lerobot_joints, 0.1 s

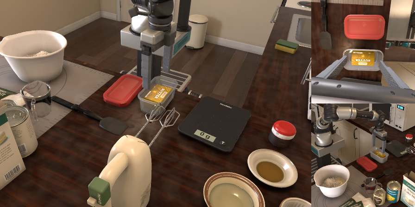R joints 21 50 80 103 -51 74 -12, 423 251 105, -1 0 -100, -99 10 1, 109. Torso joints 206. Camera 1101 555 557, -73 -32 -60, -44 90 5
{"j1.pos": 20.9, "j2.pos": 50.0, "j3.pos": 79.6, "j4.pos": 102.7, "j5.pos": -51.3, "j6.pos": 74.0, "j7.pos": -11.7, "grip.pos": 85, "t1.pos": 206.5}

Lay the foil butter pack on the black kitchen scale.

{"j1.pos": 19.5, "j2.pos": 51.1, "j3.pos": 79.9, "j4.pos": 102.0, "j5.pos": -52.5, "j6.pos": 74.8, "j7.pos": -16.6, "grip.pos": 85, "t1.pos": 206.5}
